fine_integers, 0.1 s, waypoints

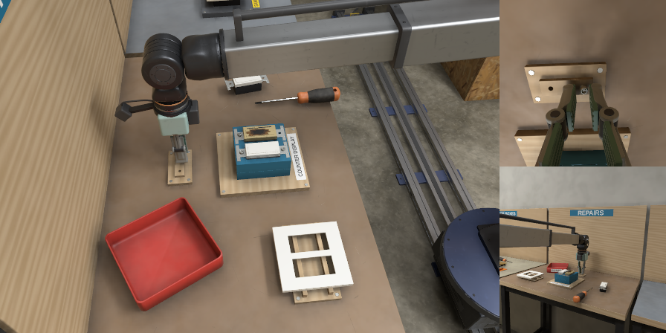R 1025 -28 32, 0 0 -100, 0 -100 0, 15. Base. Camera 944 572 700, -7 -63 -77, -99 11 0
102491,-2787,3227,31412,-49,14,1503,0,0,0

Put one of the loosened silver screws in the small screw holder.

102488,-2758,3832,31481,29,100,1971,1,-31,-1
